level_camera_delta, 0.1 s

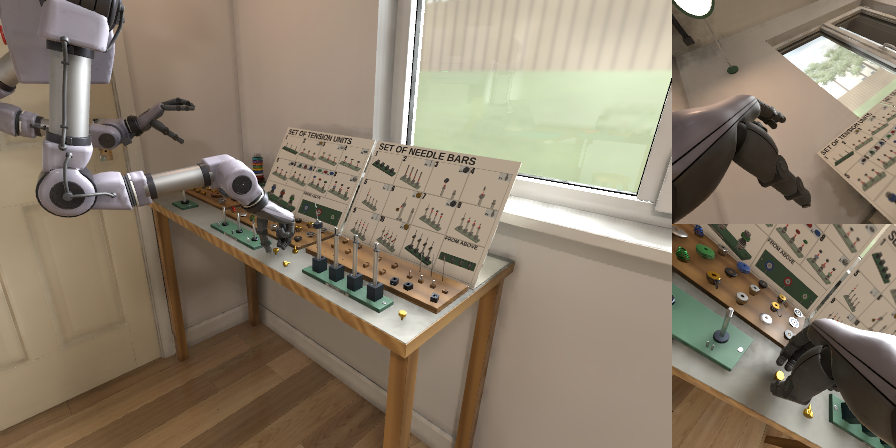R -153 407 912, 0 100 0, 71 0 71, 23, tips 15 28 125, 22 66 125, 5 66 125, -11 40 66, -27 37 60. L -488 146 1286, 85 37 38, -39 92 -2, 96, tips 15 12 123, 26 -105 124, 5 -106 125, -16 -106 122, -40 -102 103. Base. Camera 434, 0 35 94, 100 -1 0

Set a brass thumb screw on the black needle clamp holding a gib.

R500506500500500500499t500501499i500500501m500499499r500500500l500500499 L500500500500500500500t500500500i500500500m500500500 B500500500
